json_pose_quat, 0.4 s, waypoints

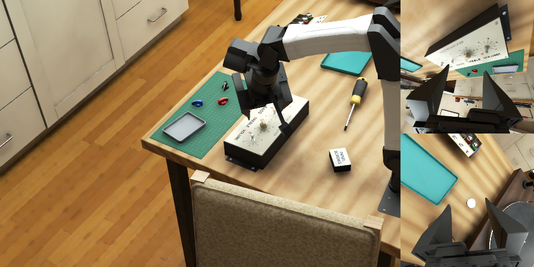R 311 -302 120, 61 3 -79, 62 -65 44, 75. L 412 303 117, 30 -40 -86, 78 63 -2, 75. Camera -116 1414 1181, 40 -62 -67, -88 -46 -10
{"right": {"position": [0.311, -0.302, 0.120], "rotation": [0.120, 0.858, 0.402, 0.297], "gripper": 0.075}, "left": {"position": [0.412, 0.303, 0.117], "rotation": [0.232, 0.414, 0.872, -0.120], "gripper": 0.075}}

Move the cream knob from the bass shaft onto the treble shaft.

{"left": {"position": [0.394, 0.323, 0.138], "rotation": [0.226, 0.413, 0.874, -0.122]}}
